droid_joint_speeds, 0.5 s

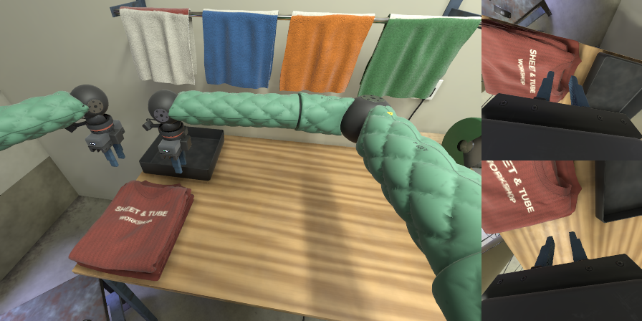R joints 84 10 -89 98 83 -91 7, 671 201 990, 1 0 -100, 99 -15 1, 30. L joints 77 68 -80 112 84 -90 126, 701 418 989, 0 0 -100, 99 -14 0, 30. Torso joints 709. Base. Head 0 41. Camera 148 6 1476, 75 0 -66, 0 -100 0

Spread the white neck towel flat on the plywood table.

[0.00, 0.00, -0.01, 0.00, 0.00, 0.00, 0.00, 0.73, 0.00, 0.00, 0.00, 0.00, 0.00, 0.00, 0.00, 0.72, 0.048, 0.000, 0.000, 0.000, 0.00, 0.00]
